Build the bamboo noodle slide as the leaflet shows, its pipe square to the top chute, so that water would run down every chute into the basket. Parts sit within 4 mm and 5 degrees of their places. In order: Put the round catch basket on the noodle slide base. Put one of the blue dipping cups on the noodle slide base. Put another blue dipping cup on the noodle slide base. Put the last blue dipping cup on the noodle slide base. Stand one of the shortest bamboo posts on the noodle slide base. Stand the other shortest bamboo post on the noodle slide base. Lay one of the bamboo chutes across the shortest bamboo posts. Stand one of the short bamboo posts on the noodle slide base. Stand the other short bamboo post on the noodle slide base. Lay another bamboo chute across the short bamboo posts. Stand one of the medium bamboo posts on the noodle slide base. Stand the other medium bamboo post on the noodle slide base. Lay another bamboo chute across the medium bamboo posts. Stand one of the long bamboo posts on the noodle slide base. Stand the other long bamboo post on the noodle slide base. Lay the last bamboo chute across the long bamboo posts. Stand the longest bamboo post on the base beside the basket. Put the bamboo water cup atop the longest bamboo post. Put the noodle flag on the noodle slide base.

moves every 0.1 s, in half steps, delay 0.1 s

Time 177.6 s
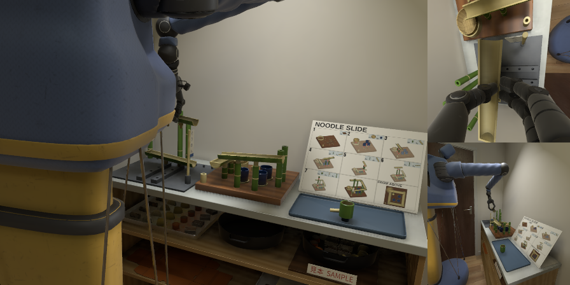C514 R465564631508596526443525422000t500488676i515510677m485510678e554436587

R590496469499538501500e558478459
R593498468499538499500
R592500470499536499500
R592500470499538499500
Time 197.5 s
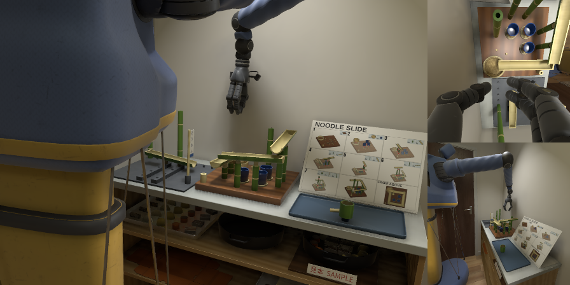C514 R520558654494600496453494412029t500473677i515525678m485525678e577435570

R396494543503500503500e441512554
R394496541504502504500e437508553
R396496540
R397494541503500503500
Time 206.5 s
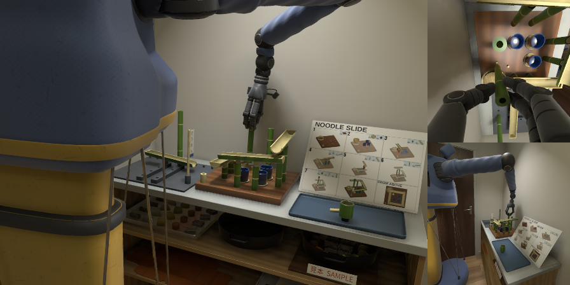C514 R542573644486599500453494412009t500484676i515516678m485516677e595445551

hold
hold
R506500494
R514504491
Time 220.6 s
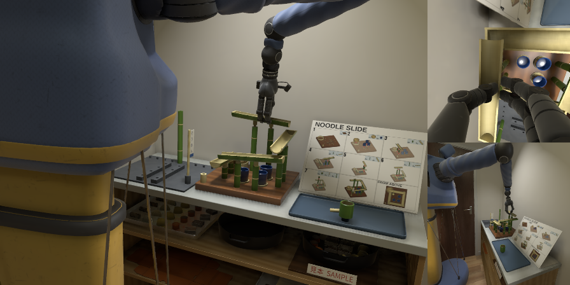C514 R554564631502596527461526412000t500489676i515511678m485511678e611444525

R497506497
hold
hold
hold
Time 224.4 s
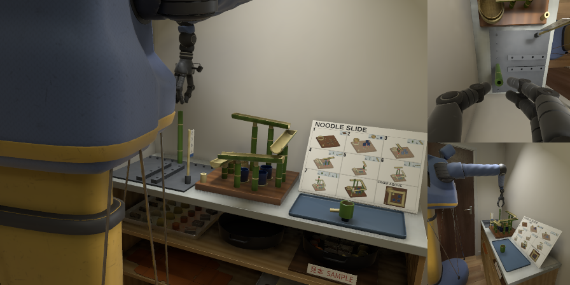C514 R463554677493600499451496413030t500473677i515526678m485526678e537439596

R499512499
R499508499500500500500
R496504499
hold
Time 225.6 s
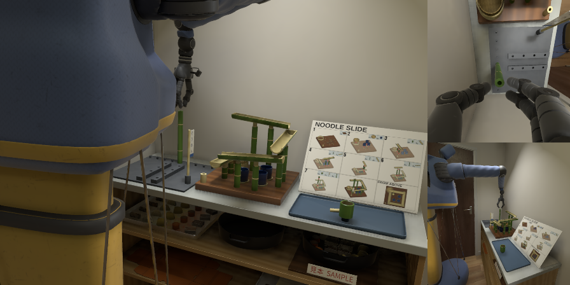C514 R463559677493600499451496413030t500473677i515526678m485526678e536442597

R497544500
R499546499
R497540497
R497528497
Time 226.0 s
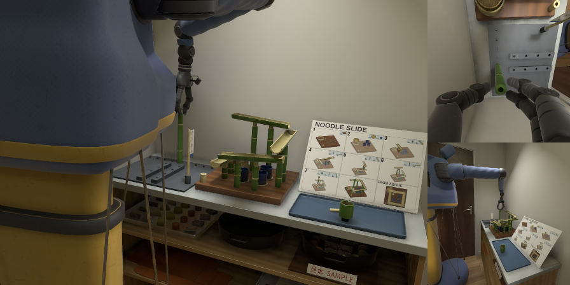C514 R463568677493600499451495413030t500473677i515526678m485526678e535448598

R497518497
R497508497
hold
hold
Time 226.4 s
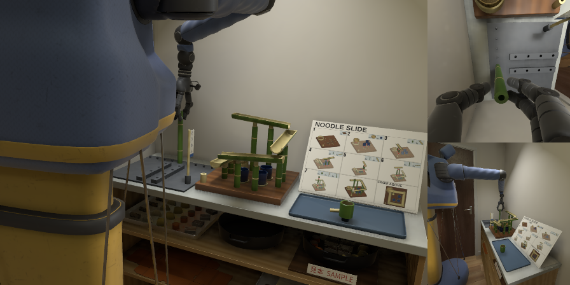C514 R463572677493600499451496413030t500473677i515526678m485526678e535450598

Rt500505500i500495500m500494500
hold
Rt500505500m500494500
Rt500505500i500495500m500494500
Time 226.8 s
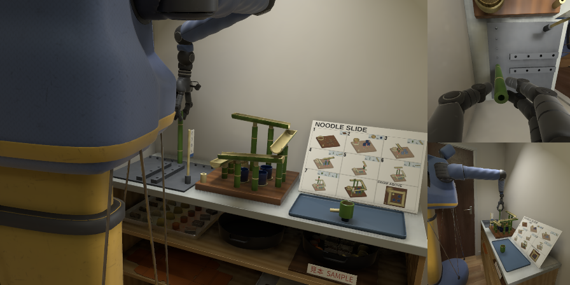C514 R463572677493600499451496413021t500477677i515521678m485520678e535450598

Rt500505500i500495500
Rt500501500i500499500m500499500
Rt500505498i500497499m500495498
Rt500509496i500494498m500492497
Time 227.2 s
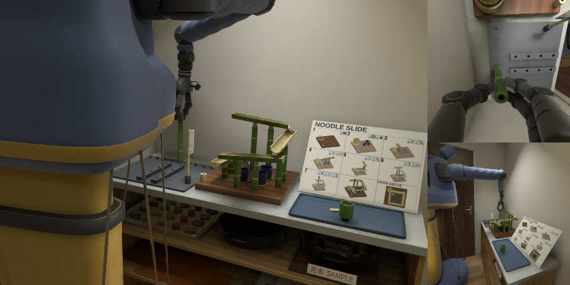C514 R463572677493600499451496413014t500481677i515518678m485517678e535450598

R499494499t500511496i500492497m500491497
R499486499
R497478497
R497472497t500508497
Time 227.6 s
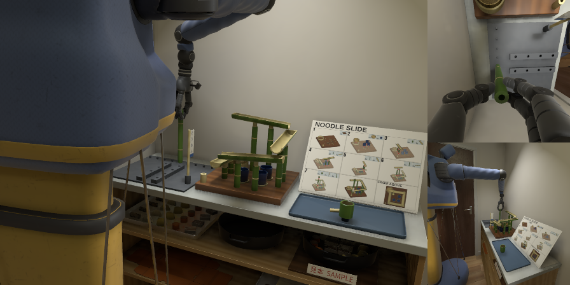C514 R463570677493600499451496413010t500483676i515517677m485515678e536449598

R497472497i500494498m500494498e493486501
R497474497t500507497e494482500
R496480499e493490501
Ri500495498e494504503
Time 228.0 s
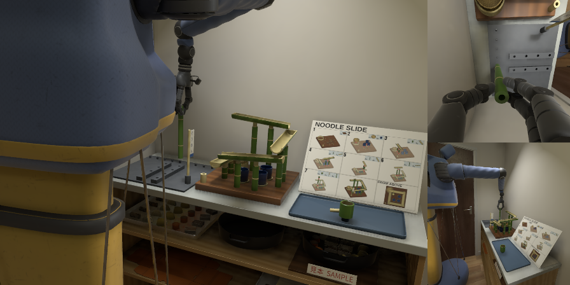C514 R463565677493600499451496413011t500483676i515517677m485515678e536445597

Rm500495498
hold
hold
R500482492500502500500t500513495i500490496m500489496
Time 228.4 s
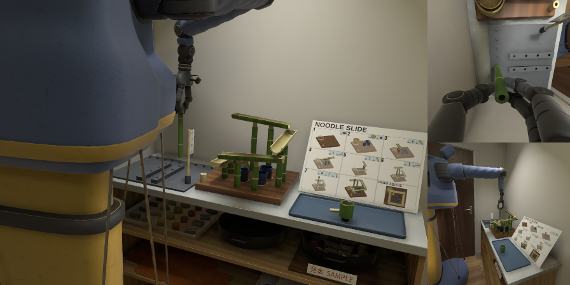C514 R463565677493600499451496413011t500483676i515517677m485515678e536445597

R507466482500506500500t500521490i500483493m500483493
R527458459500516500500t500521490
R542458435500526500500t500521490i500483493m500483493
R553462418500534500500
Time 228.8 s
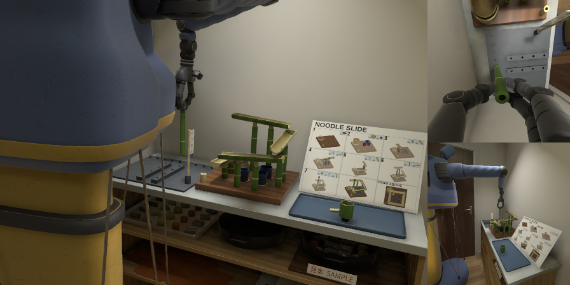C514 R468558669493600501441496419009t500484675i515516677m485514678e547442592

R558466413499538499500e583470447
R560468413497538500500e576454443
R558468416497538500500e576466440
R562470423497538500500e578486439
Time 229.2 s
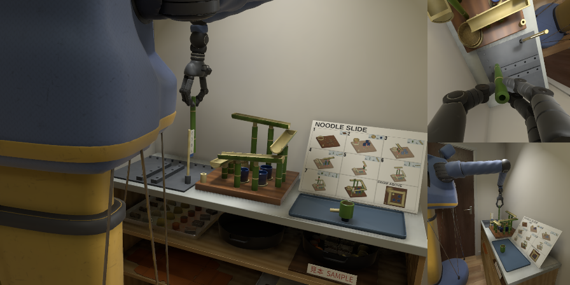C514 R481551652493600503421496438009t500484675i515516677m485514678e565434579

R569468430497538500500e578492436
R575468442496538501500e565466435
R578468450497538500500e556460435
R579466460499538501500e558478433
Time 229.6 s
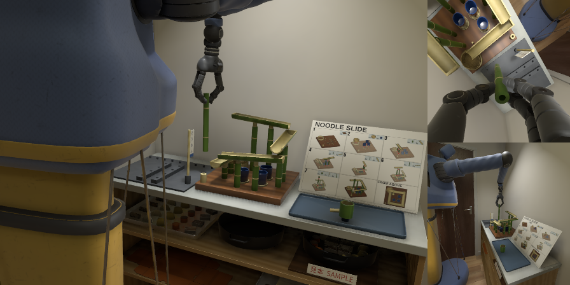C514 R498545639493600504407496463009t500484675i515516677m485514678e579428565

R583468467499538501500e561498433
R588468477497540500500e553498438
R590470485499538499500e548500440
R589474490499538499500e542498443
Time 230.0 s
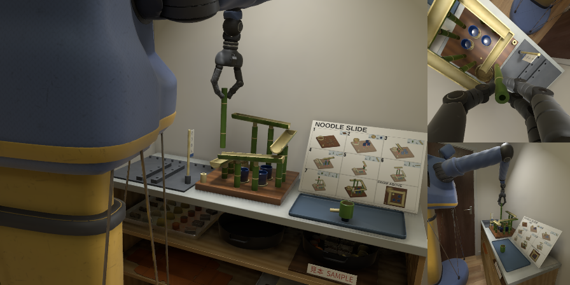C514 R517539634494600506401495491009t500484675i515516677m485514678e592427550

R586482490499536499500e532482448
R578510490499532499500e527492459
R562538491500526500500e523518474
R535568493500516500500e516538493
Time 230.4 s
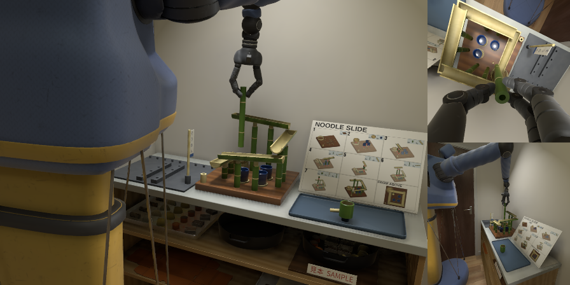C514 R534541632495600506401494515009t500484675i515516677m485514678e598426541

R513578499e507548510
R497564500e506554514
R496546499
R497526497
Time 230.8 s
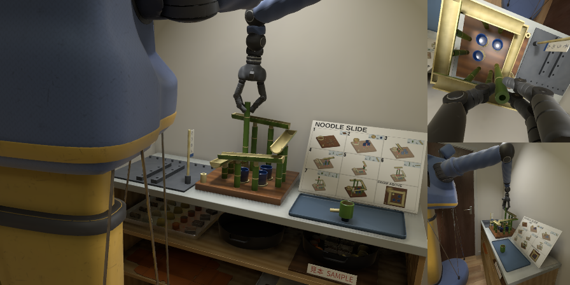C514 R536556632495600506402494517009t500484675i515516677m485514678e599435543

R496512496
R496506496
R497504497
hold
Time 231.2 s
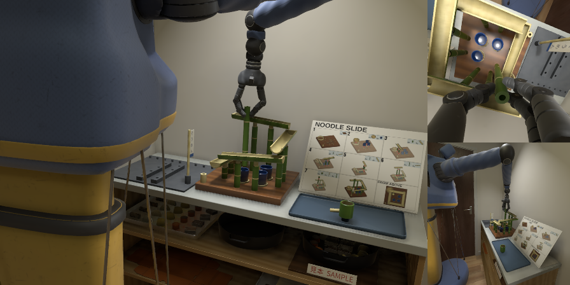C514 R536558632495600506402494517009t500484675i515516677m485514678e600437543

hold
hold
hold
R497502500
R497508503
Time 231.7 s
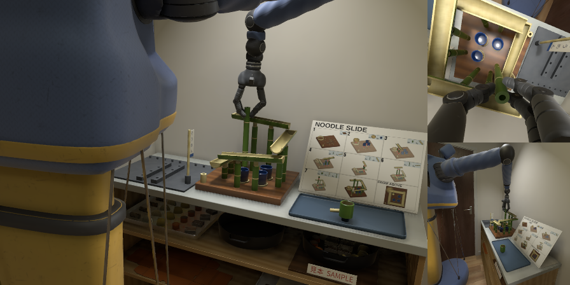C514 R536558632495600506402494517009t500484675i515516677m485514678e600437543

R499508504
R499504501
R499504499
R497504497
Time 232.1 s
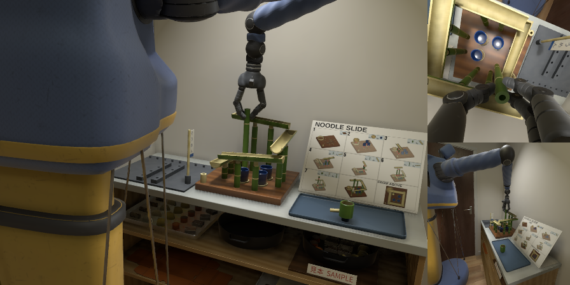C514 R536561633495600506402494517009t500484675i515516677m485514678e599438544

R497506497
R496506499
R496510499
R497514497
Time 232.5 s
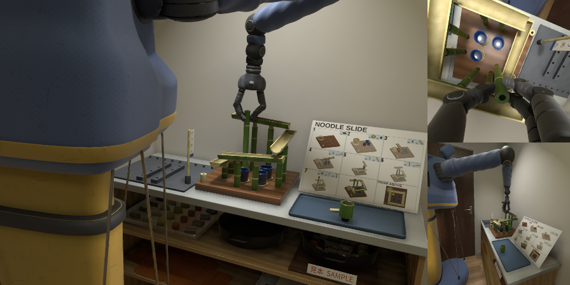C514 R536563633495600506402494517009t500484675i515516677m485514678e599440544

R499516499
R499514499
R499508499
hold
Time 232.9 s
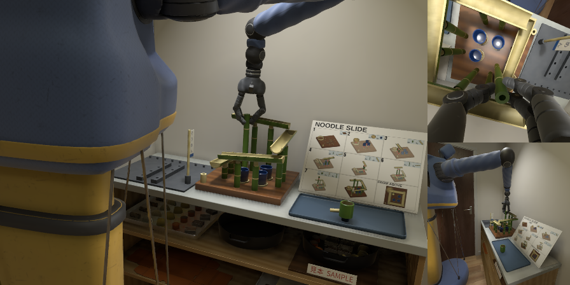C514 R536567633495600506402494517009t500484675i515516677m485514678e599442545

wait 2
Rt500510496i500491497m500491497
Rt500499500i500499500m500499500
Rt500499500i500501500m500501500
R496498499t500498500i500503500m500503500
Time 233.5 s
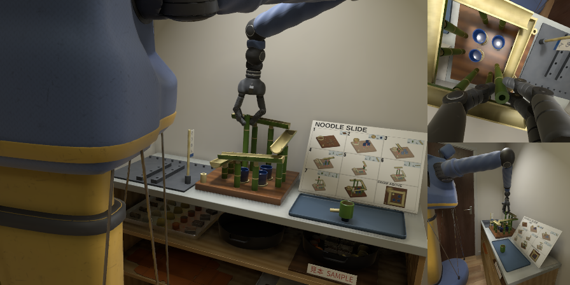C514 R536567633495600506402494517011t500482676i515517677m485515678e599442545

Rt500497500i500504500m500504500
Rt500494500i500507500m500508500
Rt500494500i500507500m500508500
Ri500503500m500505500
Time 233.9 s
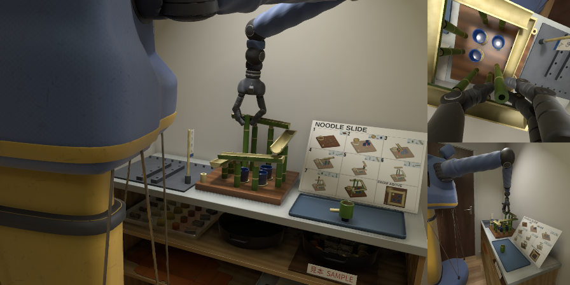C514 R536567633495600506402494517022t500477676i515523677m485521678e599442545

hold
Rt500499501
R497488497i500500501
R497472497e497482497
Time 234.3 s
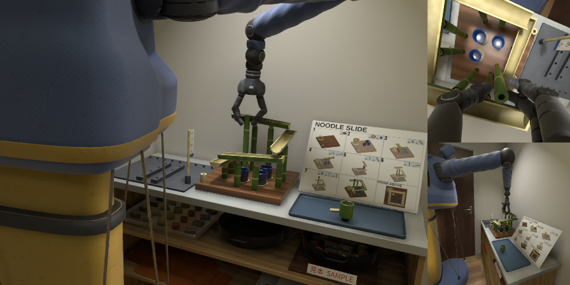C514 R536567633495600506402494517027t500474676i515524677m485524678e599442545

R497448497e499472493
R499420496e501468487
R513422479499512499500t500492500i500508500m500508500e514472469
R535448450499532499500t500488500i500512500m500512500e531488443
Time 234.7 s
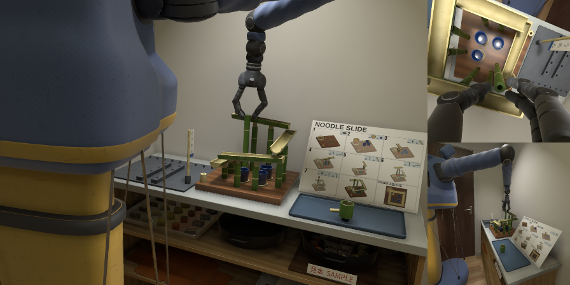C514 R536554632495600507402494518028t500474677i515525678m485524678e600434540

R553484426497546500500m500511500e545506423
R562512418497550500500
R563530419497552500500
R559534421497552500500
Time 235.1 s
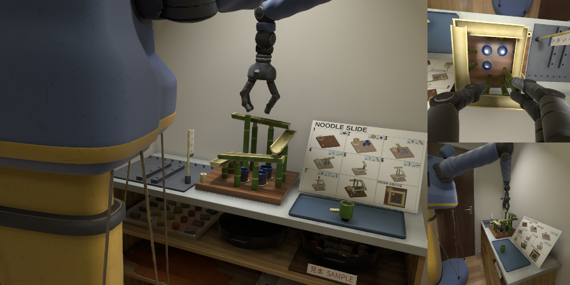C514 R548553617498600507413495549051t500462677i515536678m485536678e610438523

R559534421496552499500
R558536419496550499500e535530419
R558534419497550500500e529532419
R560532419499550499500e527532416
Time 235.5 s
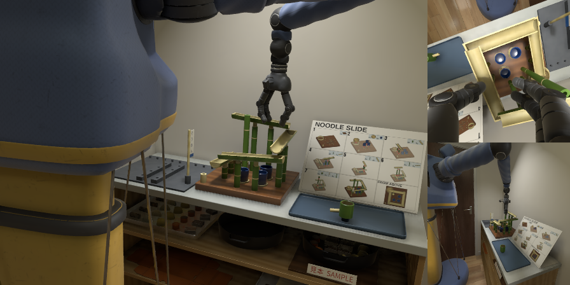C514 R562561600500600505438496578052t500462677i515537678m485537678e617445506

R562536418497550500500
R562534421497550500500
R559534421497550500500
R558534422497550500500
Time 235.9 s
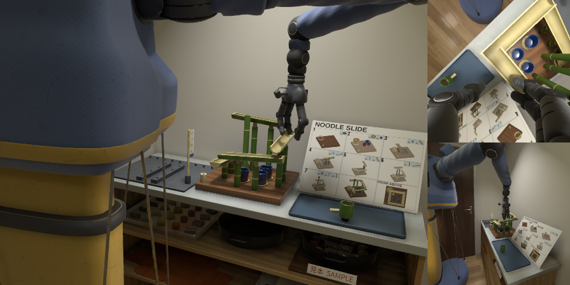C514 R576569583501600503471497596052t500462677i515537678m485537678e622452486

R560536419499550501500
R560534419499550501500
R560534419497550500500
R559534421497550500500
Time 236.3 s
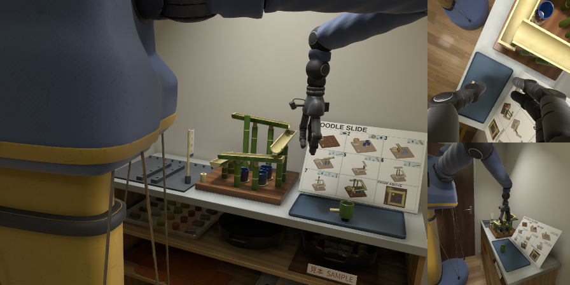C514 R589577566501600502509498600052t500462677i515537678m485537678e624460465

R559534423500550500500
R560534422500550500500
R558538422499548501500
R555542428499546501500
